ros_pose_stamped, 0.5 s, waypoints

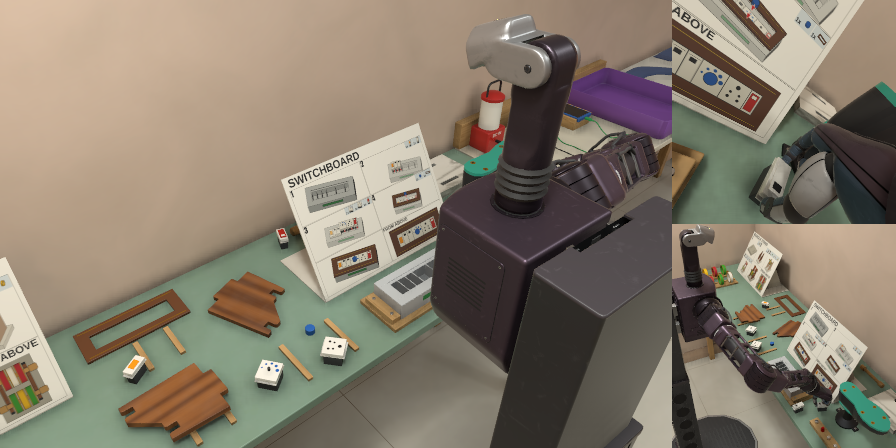R 434 -403 821, 0 0 -100, 96 -29 0, 26, tips 13 13 104, 13 65 105, 5 37 56, -8 33 50, -18 33 45. Base. Camera -311 535 1713, 66 -45 -60, -58 -81 -2
pose: {position: {x: 0.4335, y: -0.4033, z: 0.8209}, orientation: {x: 0.803, y: 0.596, z: -0.001, w: 0.001}}
gripper: {position: 0.0259}
thumb: {thumb_x: 0.0128, thumb_y: 0.0126, thumb_z: 0.1042}
index: {index_x: 0.0127, index_y: 0.0653, index_z: 0.1052}
middle: {middle_x: 0.0054, middle_y: 0.0368, middle_z: 0.0555}
ring: {ring_x: -0.0082, ring_y: 0.0334, ring_z: 0.0500}
little: {little_x: -0.0178, little_y: 0.0334, little_z: 0.0448}
base: {forward: 0.0000, left: 0.0000, turn_left: 0.000}

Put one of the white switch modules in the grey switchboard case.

pose: {position: {x: 0.4293, y: -0.3824, z: 0.8930}, orientation: {x: 0.716, y: 0.698, z: -0.001, w: 0.001}}
gripper: {position: 0.0111}
thumb: {thumb_x: 0.0137, thumb_y: 0.0253, thumb_z: 0.1024}
index: {index_x: 0.0139, index_y: 0.0527, index_z: 0.1034}
middle: {middle_x: 0.0054, middle_y: 0.0379, middle_z: 0.0527}
ring: {ring_x: -0.0082, ring_y: 0.0344, ring_z: 0.0483}
little: {little_x: -0.0179, little_y: 0.0343, little_z: 0.0431}
